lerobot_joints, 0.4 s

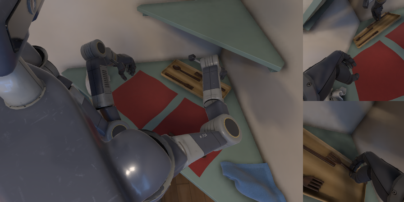R joints 11 65 -69 48 34 -57 41, 702 -92 48, 1 0 -100, 100 -1 1, 6, tips 15 37 124, 23 59 125, 6 58 125, -10 43 56, -22 42 51. L joints -66 47 80 132 -31 -98 -42, 400 192 153, 0 0 -100, -100 0 0, 24, tips 15 -28 125, 21 -67 125, 4 -66 125, -12 -67 122, -28 -69 109. Torso joints 553. Base. Camera 30 -307 776, 42 41 -81, 65 -76 -5
{"right_j1.pos": 11.3, "right_j2.pos": 64.6, "right_j3.pos": -68.7, "right_j4.pos": 47.8, "right_j5.pos": 33.9, "right_j6.pos": -57.0, "right_j7.pos": 40.6, "right_grip.pos": 6, "right_thumb_x.pos": 15.2, "right_thumb_y.pos": 37.2, "right_thumb_z.pos": 123.7, "right_index_x.pos": 23.2, "right_index_y.pos": 58.7, "right_index_z.pos": 124.6, "right_middle_x.pos": 5.5, "right_middle_y.pos": 57.8, "right_middle_z.pos": 124.8, "right_ring_x.pos": -10.2, "right_ring_y.pos": 42.8, "right_ring_z.pos": 55.9, "right_little_x.pos": -21.9, "right_little_y.pos": 41.8, "right_little_z.pos": 51.0, "left_j1.pos": -66.5, "left_j2.pos": 46.9, "left_j3.pos": 80.0, "left_j4.pos": 132.3, "left_j5.pos": -30.6, "left_j6.pos": -97.9, "left_j7.pos": -41.6, "left_grip.pos": 25, "left_thumb_x.pos": 15.1, "left_thumb_y.pos": -27.5, "left_thumb_z.pos": 124.6, "left_index_x.pos": 20.9, "left_index_y.pos": -66.6, "left_index_z.pos": 125.3, "left_middle_x.pos": 4.1, "left_middle_y.pos": -66.3, "left_middle_z.pos": 124.9, "left_ring_x.pos": -12.4, "left_ring_y.pos": -66.9, "left_ring_z.pos": 121.6, "left_little_x.pos": -27.7, "left_little_y.pos": -69.0, "left_little_z.pos": 109.4, "t1.pos": 553.3, "forward.pos": 0.0, "left.pos": 0.0, "turn_left.pos": 0.0}

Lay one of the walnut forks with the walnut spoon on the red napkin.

{"right_j1.pos": 19.2, "right_j2.pos": 60.8, "right_j3.pos": -70.0, "right_j4.pos": 64.4, "right_j5.pos": 32.1, "right_j6.pos": -66.5, "right_j7.pos": 42.7, "right_grip.pos": 0, "right_thumb_x.pos": 15.4, "right_thumb_y.pos": 48.0, "right_thumb_z.pos": 120.4, "right_index_x.pos": 22.4, "right_index_y.pos": 53.6, "right_index_z.pos": 122.8, "right_middle_x.pos": 5.8, "right_middle_y.pos": 52.5, "right_middle_z.pos": 122.0, "right_ring_x.pos": -10.2, "right_ring_y.pos": 43.4, "right_ring_z.pos": 55.6, "right_little_x.pos": -21.3, "right_little_y.pos": 41.0, "right_little_z.pos": 51.5, "left_j1.pos": -66.5, "left_j2.pos": 46.8, "left_j3.pos": 80.0, "left_j4.pos": 132.3, "left_j5.pos": -30.6, "left_j6.pos": -97.8, "left_j7.pos": -41.6, "left_grip.pos": 25, "left_thumb_x.pos": 15.2, "left_thumb_y.pos": -27.7, "left_thumb_z.pos": 124.3, "left_index_x.pos": 20.9, "left_index_y.pos": -66.9, "left_index_z.pos": 125.5, "left_middle_x.pos": 4.1, "left_middle_y.pos": -65.8, "left_middle_z.pos": 125.4, "left_ring_x.pos": -12.4, "left_ring_y.pos": -66.8, "left_ring_z.pos": 121.7, "left_little_x.pos": -27.7, "left_little_y.pos": -68.5, "left_little_z.pos": 109.4, "t1.pos": 553.2, "forward.pos": 0.0, "left.pos": 0.0, "turn_left.pos": 0.0}
